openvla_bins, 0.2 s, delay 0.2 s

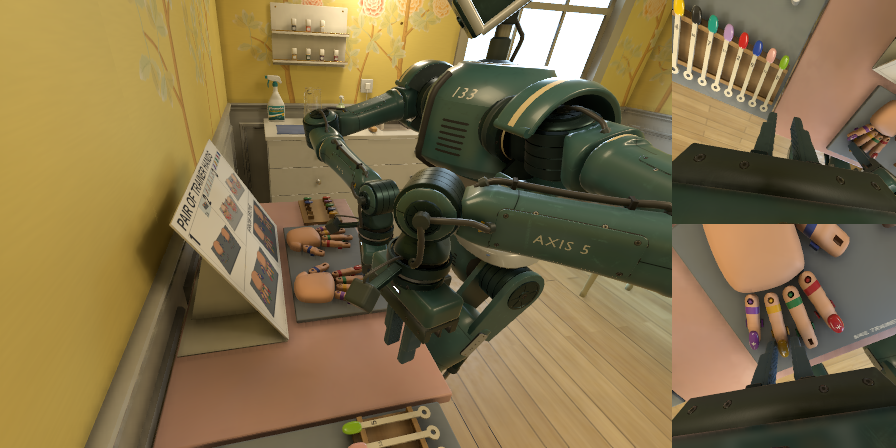R 70 130 688, -5 86 51, 1 -51 86, 19. L 84 159 421, -5 86 51, -43 -47 77, 21. Base. Camera 488, 4 -86 -50

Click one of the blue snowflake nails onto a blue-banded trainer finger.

117 106 144 130 124 125 45 128 128 128 128 128 128 48 128 128 128
